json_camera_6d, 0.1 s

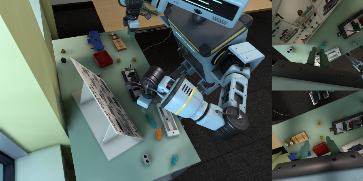R -32 -312 1069, -9 58 81, 24 80 -55, 55. L 40 77 835, -9 58 81, 48 -69 54, 15. Base. Camera 874, 9 -58 -81
{"right": {"position": [-0.032, -0.312, 1.069], "rotation": [0.966, -0.147, 0.213, 0.242, 0.801, -0.548], "gripper": 0.055}, "left": {"position": [0.040, 0.077, 0.835], "rotation": [-0.872, -0.441, 0.211, 0.480, -0.689, 0.543], "gripper": 0.015}, "base": [0.000, 0.000, 0.000]}

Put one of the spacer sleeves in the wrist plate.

{"right": {"position": [-0.032, -0.312, 1.070], "rotation": [0.966, -0.147, 0.213, 0.243, 0.800, -0.548], "gripper": 0.055}, "left": {"position": [0.025, 0.032, 0.863], "rotation": [-0.736, -0.589, 0.332, 0.670, -0.568, 0.478], "gripper": 0.008}, "base": [0.000, 0.000, 0.000]}
